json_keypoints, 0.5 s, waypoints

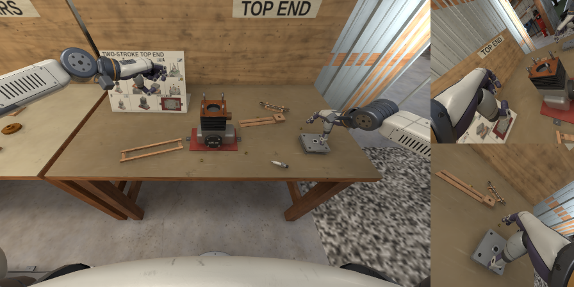R 586 -425 92, 7 1 -100, 100 6 7, 96, tips 15 -12 123, 23 106 124, 6 106 125, -10 41 66, -21 39 60. L 641 197 266, 32 -37 -87, -57 66 -49, 20, tips 17 -22 106, 17 -71 108, 6 -43 74, -10 -40 66, -21 -39 59. Base. Head 0 50. Camera 127 1 566, 64 0 -77, 0 -100 0
{"right": {"points": [577.6, -426.5, 211.7, 528.5, -428.6, 87.7, 644.0, -422.0, 96.2], "thumb": [14.7, -12.5, 122.9], "index": [23.5, 105.9, 124.2], "middle": [5.8, 106.0, 125.1], "ring": [-9.7, 40.6, 66.3], "little": [-21.3, 39.3, 59.8]}, "left": {"points": [602.5, 241.5, 371.1, 629.6, 210.3, 256.7, 652.3, 184.0, 276.2], "thumb": [16.7, -22.4, 106.3], "index": [16.7, -71.3, 107.7], "middle": [6.3, -43.1, 73.8], "ring": [-9.9, -39.8, 66.2], "little": [-21.0, -39.4, 59.3]}, "base": [0.0, 0.0, 0.000], "head": [-0.001, 0.879]}

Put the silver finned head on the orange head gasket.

{"right": {"points": [576.9, -450.4, 193.3, 522.2, -449.2, 71.8, 638.1, -452.7, 74.9], "thumb": [14.8, -12.2, 122.5], "index": [23.6, 105.3, 123.8], "middle": [5.8, 106.2, 125.1], "ring": [-9.7, 40.7, 66.4], "little": [-21.1, 39.4, 59.8]}, "left": {"points": [602.2, 244.4, 371.5, 629.2, 212.5, 257.3, 651.8, 185.7, 277.2], "thumb": [17.2, -21.7, 106.6], "index": [16.1, -72.1, 107.5], "middle": [6.3, -43.2, 73.9], "little": [-20.8, -39.4, 58.8]}, "base": [0.0, 0.3, 0.000], "head": [-0.002, 0.879]}
